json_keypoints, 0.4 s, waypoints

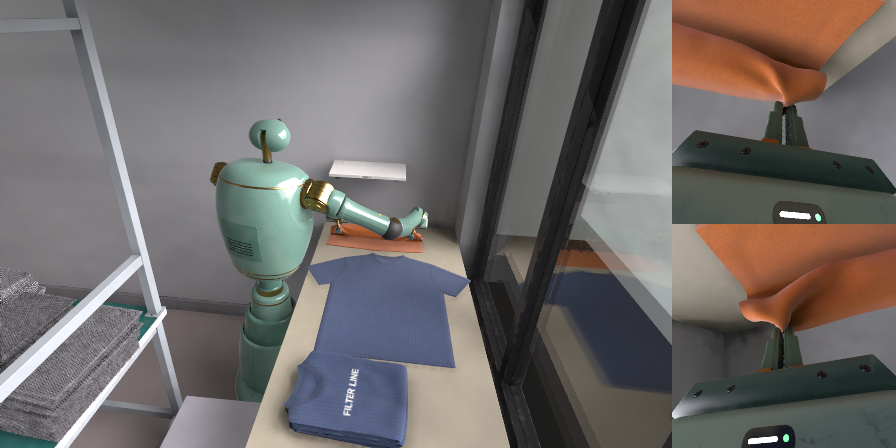R 605 -479 903, 69 24 -68, -32 95 1, 4. L 487 -110 901, 69 24 -69, -33 94 0, 6. Base. Camera -1182 -943 1877, 79 40 -47, 46 -89 1
{"right": {"points": [521.5, -508.0, 984.7, 608.4, -490.7, 902.9, 600.8, -468.0, 903.1]}, "left": {"points": [404.0, -138.4, 983.5, 482.2, -97.5, 901.2, 490.9, -122.4, 901.2]}, "base": [0.0, 0.0, 0.000]}

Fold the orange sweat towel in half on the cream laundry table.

{"right": {"points": [501.4, -515.5, 962.1, 589.3, -496.3, 882.1, 582.9, -477.4, 882.1]}, "left": {"points": [384.5, -145.8, 961.2, 463.8, -103.4, 880.6, 472.9, -129.3, 880.6]}, "base": [-0.2, -0.1, 0.000]}
